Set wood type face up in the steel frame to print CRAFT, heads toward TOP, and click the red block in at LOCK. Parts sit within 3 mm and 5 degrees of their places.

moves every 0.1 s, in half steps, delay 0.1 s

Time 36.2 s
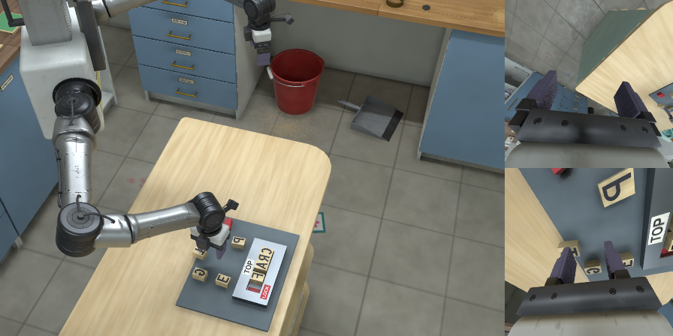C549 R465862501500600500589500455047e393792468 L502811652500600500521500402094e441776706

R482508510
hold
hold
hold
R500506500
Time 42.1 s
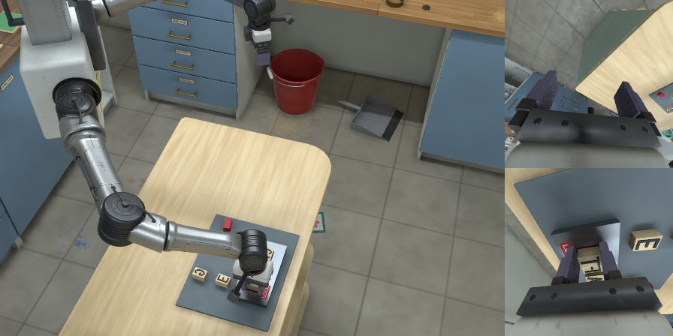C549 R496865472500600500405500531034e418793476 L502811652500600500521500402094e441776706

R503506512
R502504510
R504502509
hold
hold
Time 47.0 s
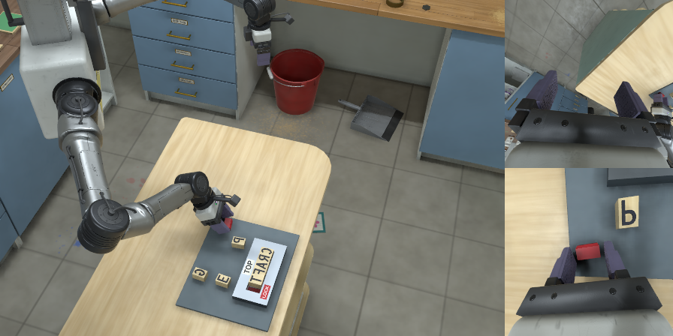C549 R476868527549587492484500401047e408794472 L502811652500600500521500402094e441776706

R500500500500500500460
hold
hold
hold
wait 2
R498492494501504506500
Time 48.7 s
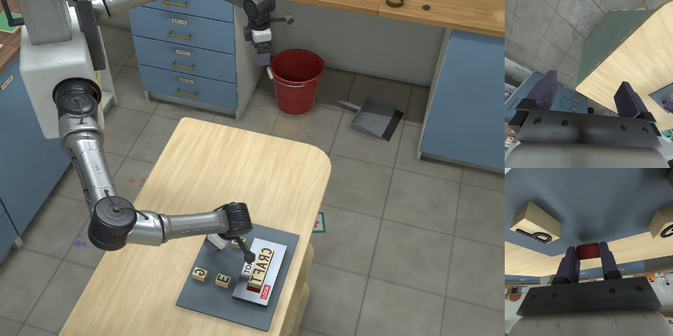C549 R467864508456585530445500417034e414794474 L502811652500600500521500402094e441776706

R492510482521514528500
R497508493510506513500
hold
hold
hold
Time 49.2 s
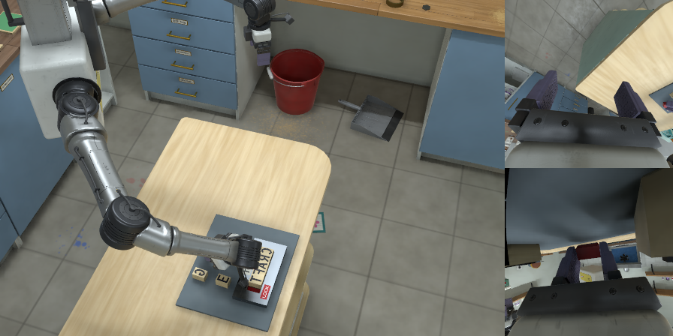C549 R465866503442564550435500424034e420798477 L502811652500600500521500402094e441776706

hold
hold
R498500501
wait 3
R500502500
R500504500
R500506500
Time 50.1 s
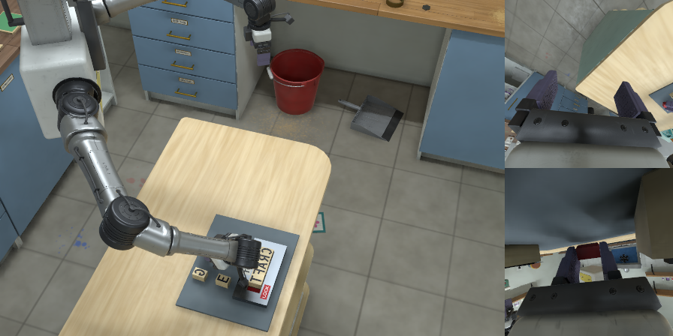C549 R465866503442564550435500424034e419798477 L502811652500600500521500402094e441776706

R500506500500500500513
hold
hold
hold
hold
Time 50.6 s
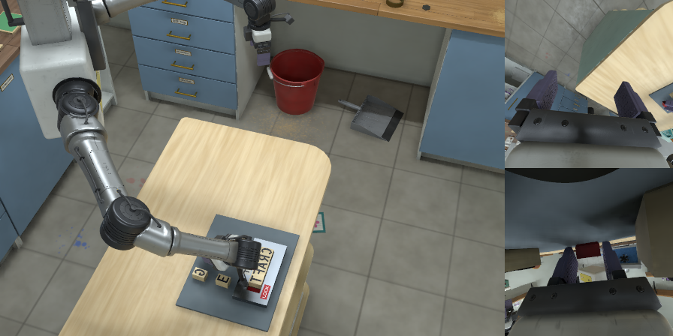C549 R465867503442564550435500424047e420798477 L502811652500600500521500402094e441776706

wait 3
R500498500
R500498500495500493500
R501500497476500473500
R504504494457500451500
R505508491444500435500
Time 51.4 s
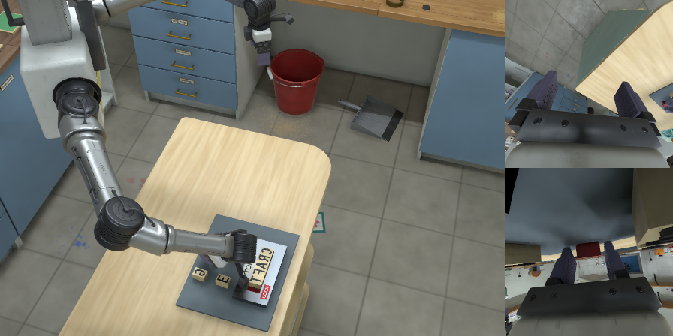C549 R465867503451576541435500424047e416796475 L502811652500600500521500402094e441776706

R508508492439500428500
R508502494447500438500
R509500496463500455460
R507500497481500476460
R502500499492500492460
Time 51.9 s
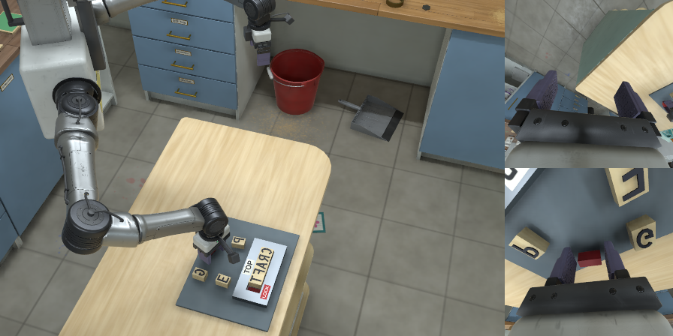C549 R467868501498600502435500424047e399791469 L502811652500600500521500402094e441776706

hold
R500500500500500500460
R500500500500500500464
hold
hold
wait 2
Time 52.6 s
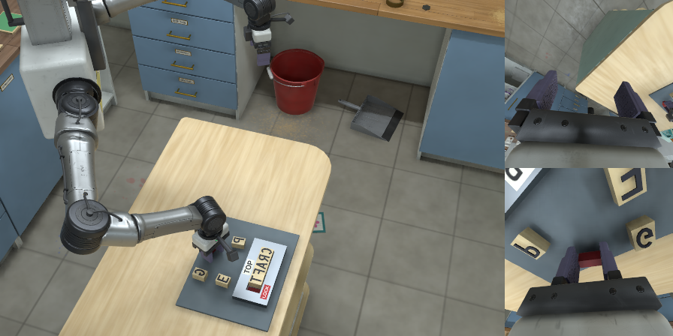C549 R467868501500600500435500424034e399791469 L502811652500600500521500402094e441776706

R509488490500510500500
R520474476500524500500
R543454449500550500500
R563444428500574500500
R573454417500588500500
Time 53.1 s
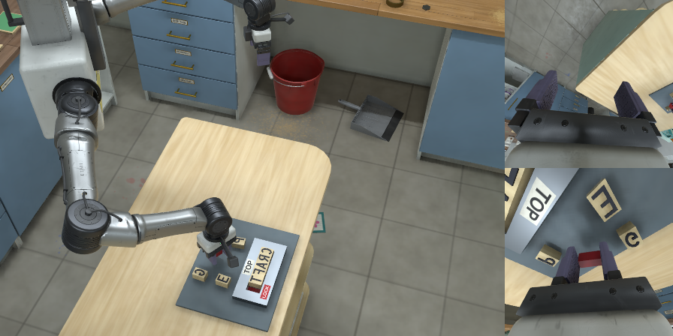C549 R473862494499600500417500444034e399790469 L502811652500600500521500402094e441776706

R574478414499590498500
R574500414497590499500
R570512420498586501500e563508521
R553516440497564499500e551506517
R533514464497538499500e536502513
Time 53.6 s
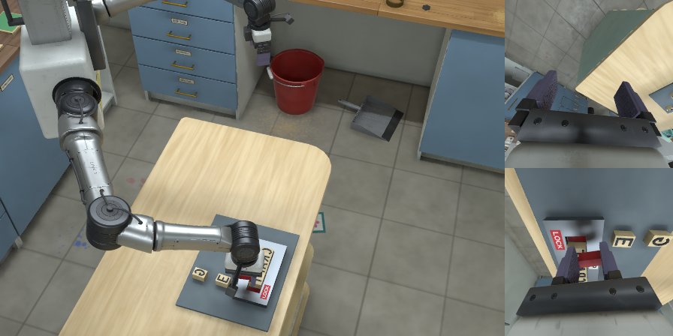C549 R492858473499600501402499520034e411792473 L502811652500600500521500402094e441776706

R513510484499518498500
R504504494
hold
hold
hold
R501504502
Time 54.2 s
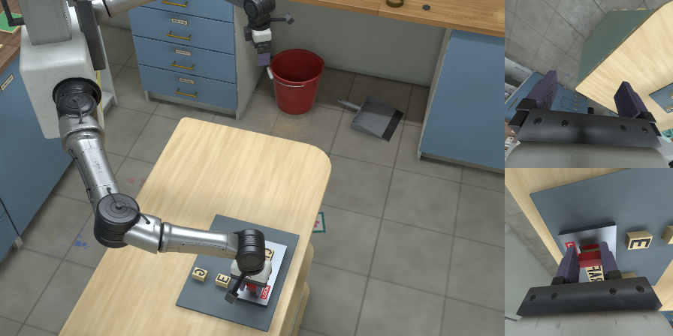C549 R495860469500600500405500531034e416792475 L502811652500600500521500402094e441776706

R501510502
R500512500
R500512500
R500512500
R500512500
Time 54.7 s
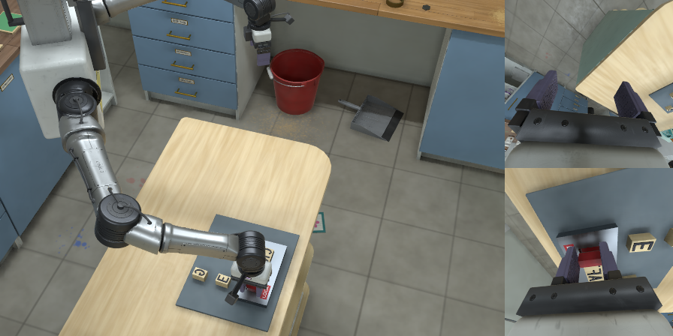C549 R495863469500600500405500531034e416793475 L502811652500600500521500402094e441776706

R500510500
R500510500
R500510500
R500512500
R500512500
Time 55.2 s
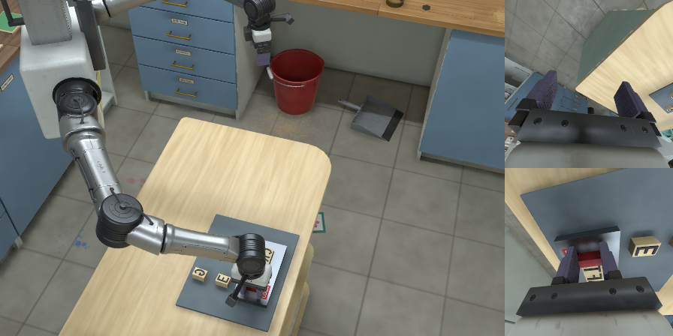C549 R495865469500600500405500531034e417794476 L502811652500600500521500402094e441776706

R498510501
R498512501
R496516502
R496520502
R497522503
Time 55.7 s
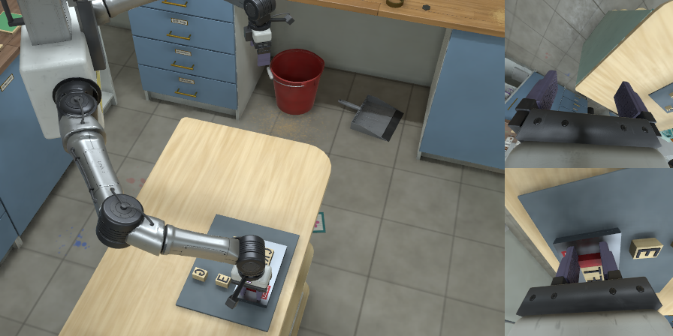C549 R495866469501600501405500531034e417794476 L502811652500600500521499402094e441776706

R497522503498500501500
hold
hold
R496518502
R496516502
R498510501
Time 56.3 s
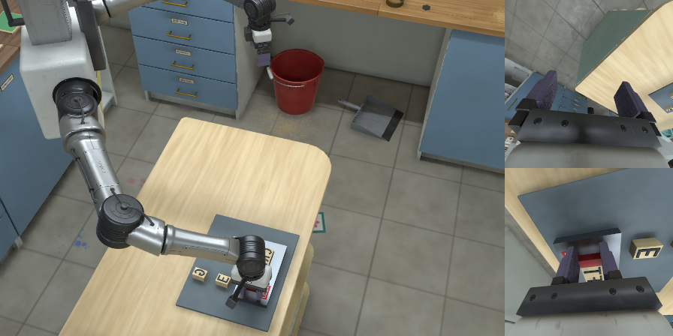C549 R495866469500600501405500531034e417794476 L502811652500600499521499402094e441776706

R498504501
R498502501
R500498500
hold
hold
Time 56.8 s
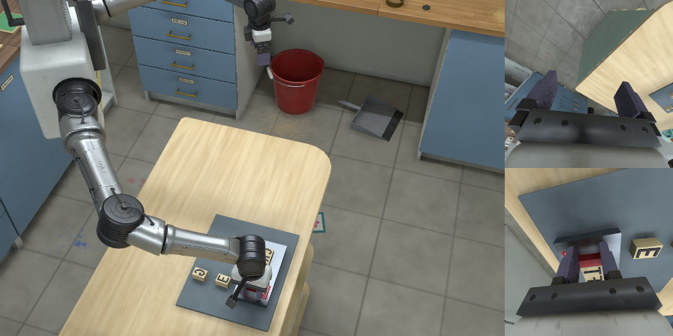C549 R495866469500600500405500531034e417794476 L502811652500600500521500402094e441776706

hold
R500498500498500501513
hold
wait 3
R500500500500500500500
R500498500
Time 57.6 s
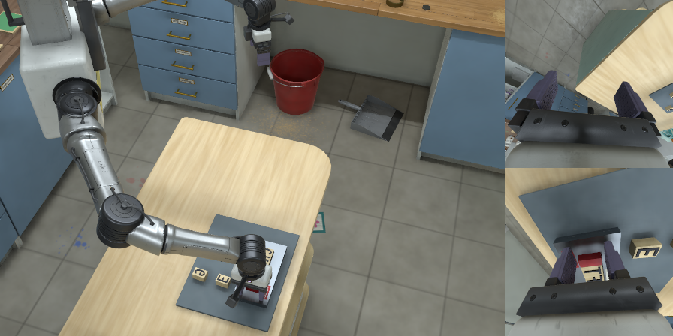C549 R495866469500600500405500531047e418794476 L502811652500600500521500402094e441776706

R499492498
R494474502
R485448511
R466424528500500500540
R440408547500500500540
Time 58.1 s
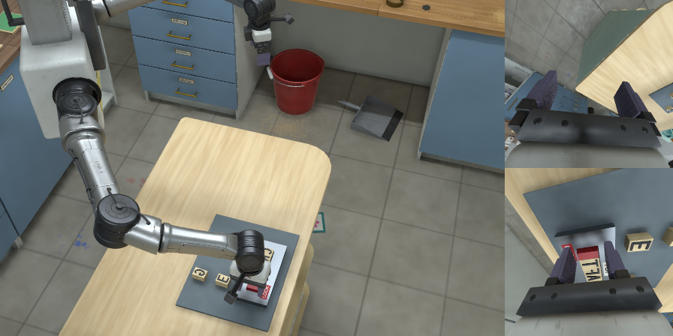C549 R494860470500600500405500531047e415793474 L502811652500600500521500402094e441776706

R428412555500500500540
R434426550501500502540
R457450536501500502536
R481476517
hold
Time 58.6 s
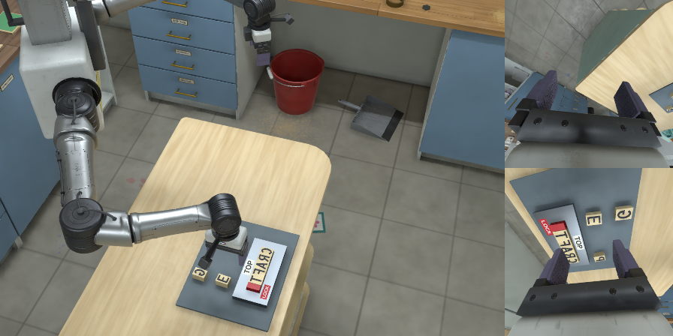C549 R479840482501600500405501531076e398789469 L502811652500600500521500402094e441776706

hold
hold
hold
hold
hold
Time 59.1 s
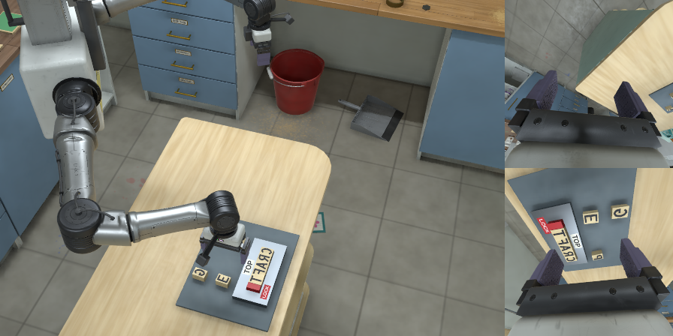C549 R478839482500600500405500531094e397789469 L502811652500600500521500402094e441776706

hold
hold
hold
hold
hold
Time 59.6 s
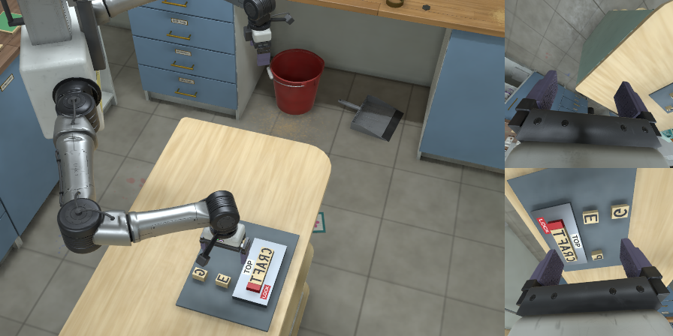C549 R478839482500600500405500531094e397789469 L502811652500600500521500402094e441776706

done
